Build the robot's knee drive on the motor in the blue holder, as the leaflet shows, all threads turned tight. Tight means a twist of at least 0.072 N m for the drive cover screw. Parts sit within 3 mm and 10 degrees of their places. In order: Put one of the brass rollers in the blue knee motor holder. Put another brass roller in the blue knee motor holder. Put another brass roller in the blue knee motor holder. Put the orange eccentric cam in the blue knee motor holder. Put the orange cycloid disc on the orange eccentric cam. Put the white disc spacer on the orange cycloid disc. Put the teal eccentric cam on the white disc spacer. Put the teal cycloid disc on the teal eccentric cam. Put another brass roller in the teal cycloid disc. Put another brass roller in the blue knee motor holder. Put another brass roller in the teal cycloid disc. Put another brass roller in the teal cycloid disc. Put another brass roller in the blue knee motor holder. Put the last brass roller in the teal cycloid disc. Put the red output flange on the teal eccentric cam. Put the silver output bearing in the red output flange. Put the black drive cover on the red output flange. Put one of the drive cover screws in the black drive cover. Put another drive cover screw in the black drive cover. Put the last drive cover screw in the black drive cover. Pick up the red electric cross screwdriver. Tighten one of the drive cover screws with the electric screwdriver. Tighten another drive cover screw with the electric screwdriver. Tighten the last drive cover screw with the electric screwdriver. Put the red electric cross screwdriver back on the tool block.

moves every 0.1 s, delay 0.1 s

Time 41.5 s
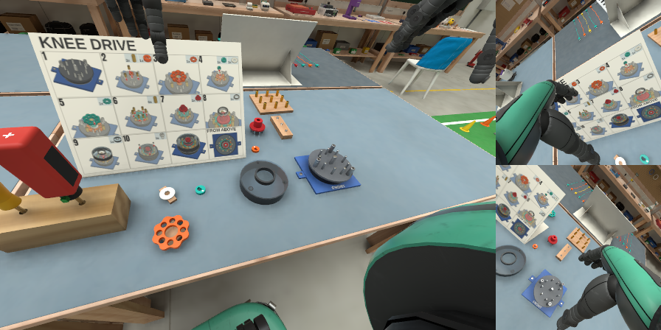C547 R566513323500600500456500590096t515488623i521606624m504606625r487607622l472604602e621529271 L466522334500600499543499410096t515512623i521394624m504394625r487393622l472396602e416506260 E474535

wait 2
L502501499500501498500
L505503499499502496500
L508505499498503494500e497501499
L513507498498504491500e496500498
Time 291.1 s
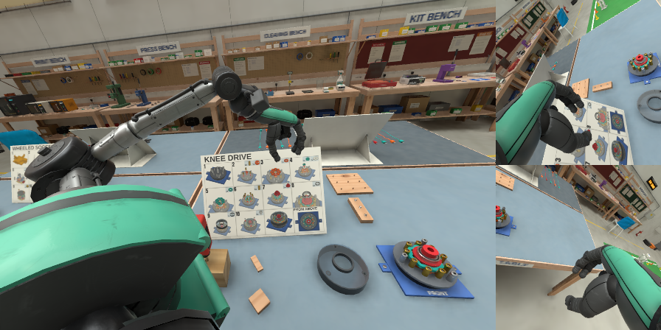C530 R638555219510598515556482581038t515520625i524573625m506574626r490540566l479539560e576536125 L521552352515599506406516471040t515481625i523425626m506426625r490459566l479461560e414535324 E555526

L503504493500506497500
hold
hold
L500500500
hold
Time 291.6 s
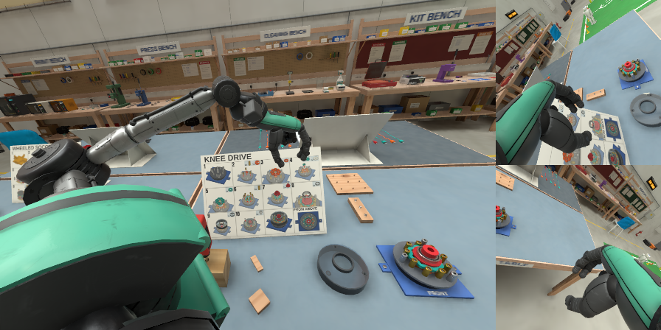C530 R638555219510598515556482581038t515520625i524573625m506574626r490540566l479539560e576536125 L522553351517598505405518474040t515481625i523425626m506426625r490459566l479461560e413535323 E555526

hold
hold
L500501500
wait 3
R500499500 L500499499
R500498500e501504501 Le502505501
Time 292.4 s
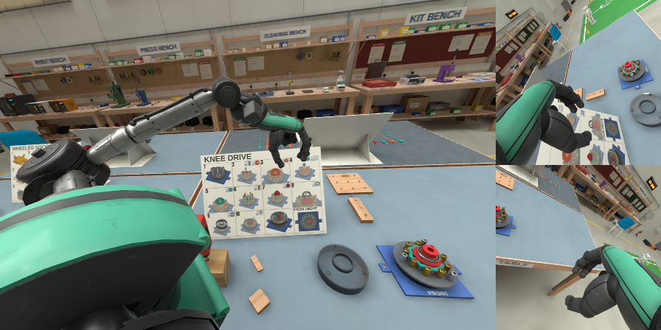C530 R638555219510598515556482581038t515520625i524573625m506574626r490540566l479539560e576536125 L522553351517598505405518474040t515481625i523425626m506426625r490459566l479461560e413535323 E555526

Re502509502 L499498500e503509502
Re503513502 Le504513503
R500498500e504515503 Le505516504
Re505517504 Le507518506
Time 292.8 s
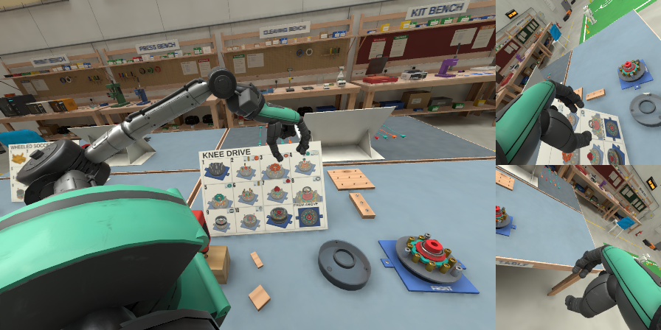C530 R636548217510598515556482581038t515520625i524573625m506574626r490540566l479539560e575534124 L519546349517598505405518474040t515481625i523425626m506426625r490459566l479461560e412533322 E555526

Re507518505 Le508520507
Re507519506 Le509521507
Re508519506 Le509521508
Re508518506 L500500500e510519508
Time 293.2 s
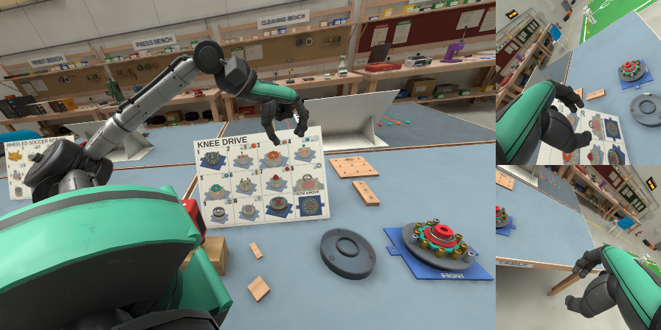C532 R632538215510598515555482581038t515520625i524573625m506574626r490540566l479539560e575532124 L515536347517598505405518473040t515481625i523425626m506426625r490459566l479461560e411532322 E555526

R499499500e507516506 Le509517507
R499500500e506514505 L500500499e508514507
R500500500e505510504 Le506511505
R500500500e503506503 L500501500
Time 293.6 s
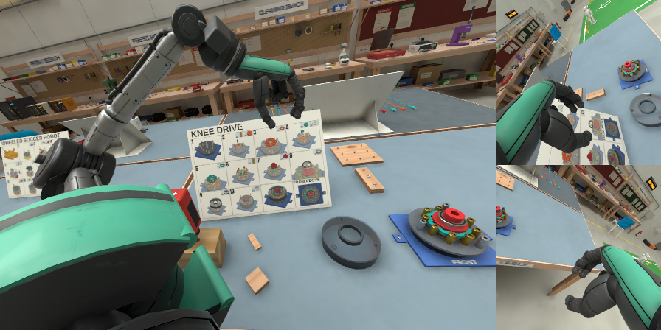C532 R629531214510598515555482582038t515520625i524573625m506574626r490540566l479539560e575531125 L512529345517598505405518473040t515481625i523425626m506426625r490459566l479461560e412532322 E555526

L500501500
hold
hold
hold
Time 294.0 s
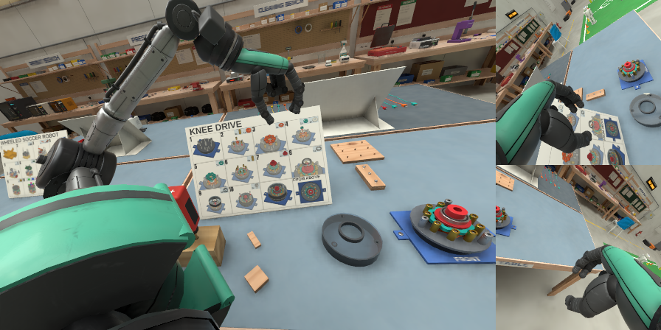C532 R629531214510598515555482582038t515520625i524573625m506574626r490540566l479539560e576532125 L512529345517598505405518473040t515481625i523425626m506426625r490459566l479461560e412532323 E555526

hold
B500500506
B500500516
B501500526
L499500501 B501499536
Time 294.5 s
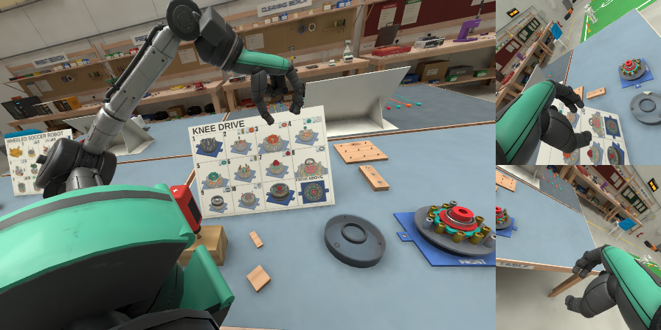C532 R629531214510598515555482582038t515520625i524573625m506574626r490540566l479539560e576532125 L512529345517598505405518473040t515481625i523425626m506426625r490459566l479461560e412532323 E555526

B501499545
B501499554
B502499562
B502499568
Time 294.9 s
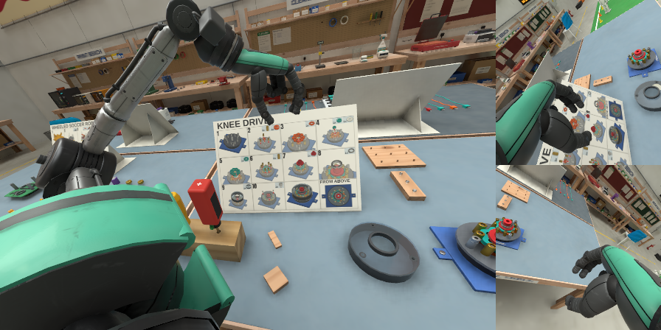C532 R629531214510598515555482582038t515520625i524573625m506574626r490540566l479539560e578532128 L512529345517598505405518473040t515481625i523425626m506426625r490459566l479461560e409532321 E555526

B502499573
R500500500 B502499577
B502499579
B502498580
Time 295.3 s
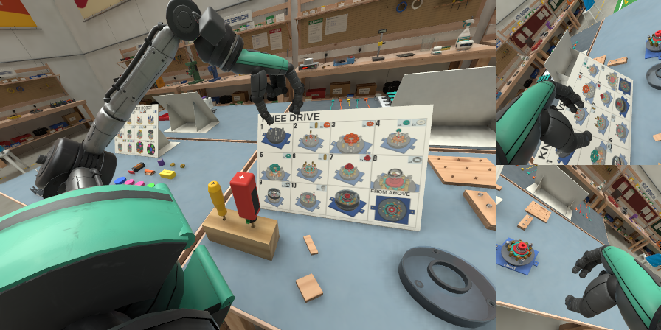C532 R629531214510598515555483582038t515520625i524573625m506574626r490540566l479539560e578532128 L512529345517598505405518473040t515481625i523425626m506426625r490459566l479461560e409532321 E555526

B502498579
B502499577
B502499574
B501499569
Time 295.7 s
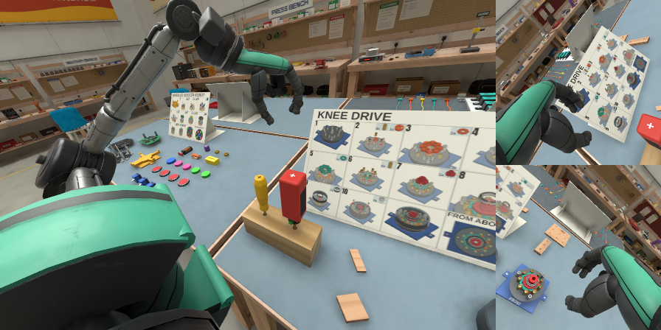C532 R629531214509598515555483582038t515520625i524573625m506574626r490540566l479539560e576532125 L512529345517598505405518473040t515481625i523425626m506426625r490459566l479461560e412532323 E555526

B501499563
B502499555
B502499547
B501499538
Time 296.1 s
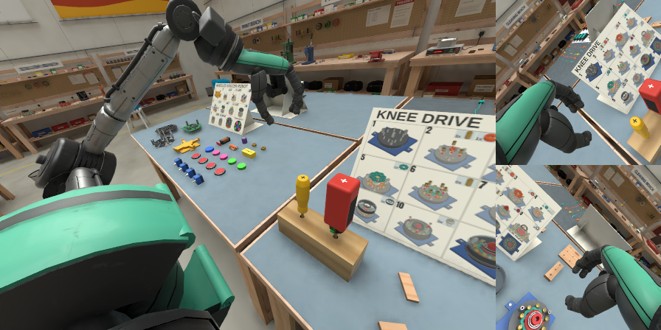C532 R629531214510598515555483582038t515520625i524573625m506574626r490540566l479539560e576532125 L512529345517598505405518473040t515481625i523425626m506426625r490459566l479461560e412532323 E555526

B500500528
B500500517
B500500507
hold
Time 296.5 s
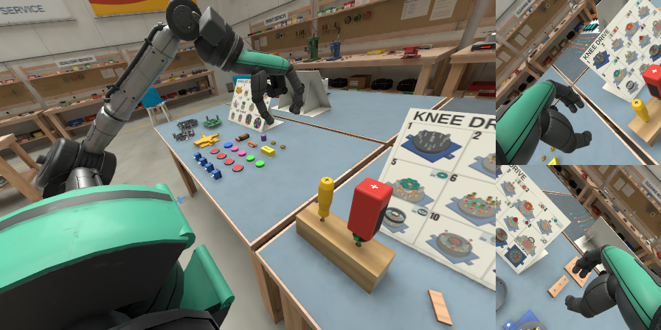C533 R629531214510598515555483582038t515520625i524573625m506574626r490540566l479539560e576532125 L512529345517598505405518473040t515481625i523425626m506426625r490459566l479461560e412532322 E555526

hold
hold
hold
E499500
E487500
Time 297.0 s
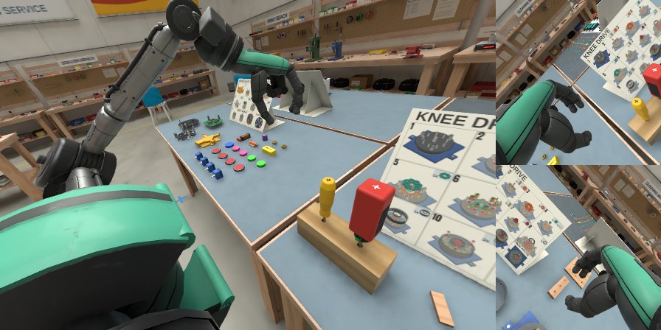C533 R629531214510598515555482582038t515520625i524573625m506574626r490540566l479539560e576532125 L512529345517598505405518473040t515481625i523425626m506426625r490459566l479461560e412532322 E555526

E465502
E436504
E406507
E379509
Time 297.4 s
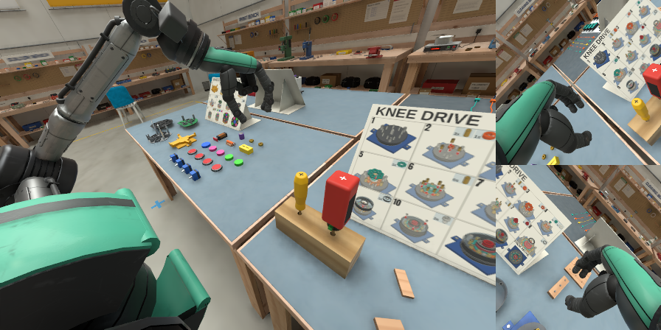C536 R628530252505598517529482594038t515520625i524573625m506574626r490540566l479539560e602530151 L479528344515598509417518447040t515481625i523425626m506426625r490459566l479461560e389531294 E538527

E358511
E344511
E337512
E338512
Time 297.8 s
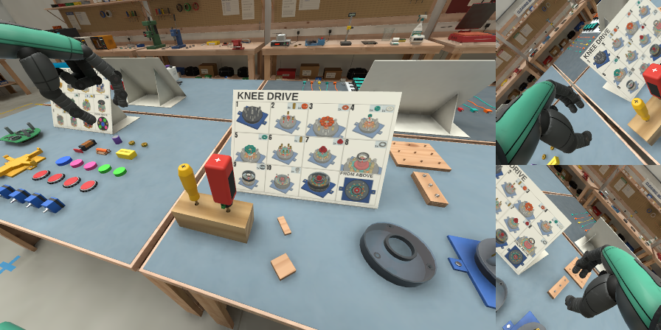C541 R595528318495598517474482595038t515520625i524573625m506574626r490540566l479539560e627529220 L419526315507598516459518411040t515481625i523425626m506426625r490459566l479461560e371529224 E505530

E346511
E362510
E385508
E414506
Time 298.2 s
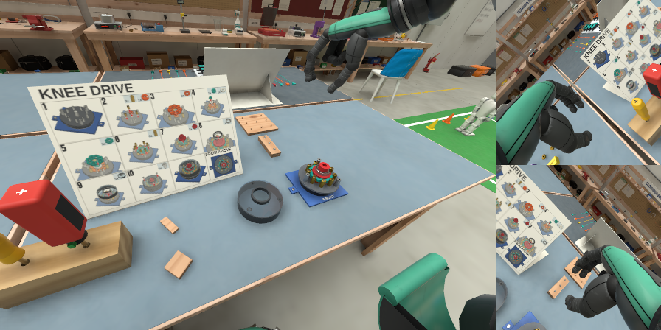C542 R525528357486598511424482562038t515520625i524573625m506574626r490540566l479539560e609528296 L384526253497598517518518403040t515481625i523425626m506426625r490459566l479461560e397529151 E469532

E446504
hold
hold
hold
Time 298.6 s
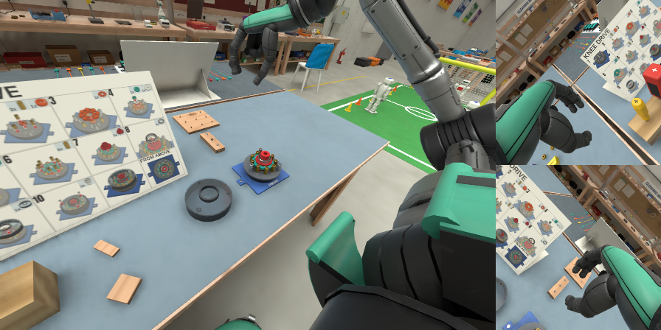C541 R501528360485598508414482547038t515520625i524573625m506574626r490540566l479539560e594529315 L381527232494598517535518408040t515481625i523425626m506426625r490459566l479461560e413529134 E459533

hold
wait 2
R498508495500496499500t500499500i500501500
R495518490499491498500t500494500i500506500m500506499
R492529485499486498500t500488500i500512500m500512499
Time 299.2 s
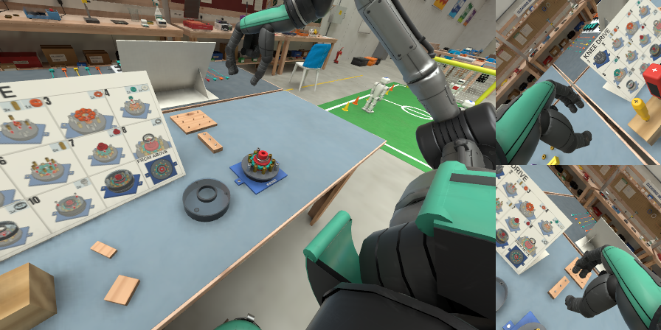C541 R500531359485599507411484544039t515520625i524574625m506574626r490540566l479539560e595529315 L381527231494598517536518408040t515481625i523425626m506426625r490459566l479461560e413529134 E458533

R488538480499482497500t500486500i500514500m500514500
R486546476499478496500
R486549473499476496500
R485551472499475496500
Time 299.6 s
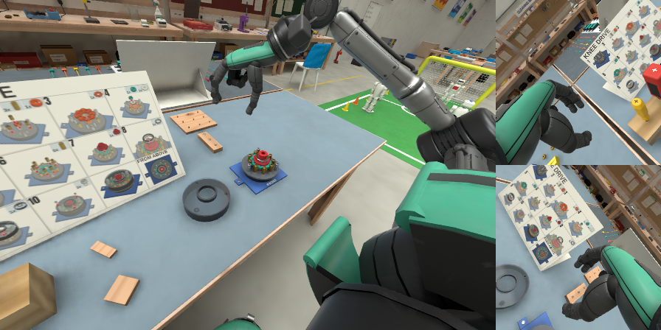C541 R495548349489599502402489517067t515506625i524588625m506588626r490540566l479539560e596531314 L381527231494598517536518408040t515481625i523425626m506426625r490459566l479461560e413529134 E458533

R485551472500475496500
R485550472500476496500
R485549473500476496500
R486546475501477496500
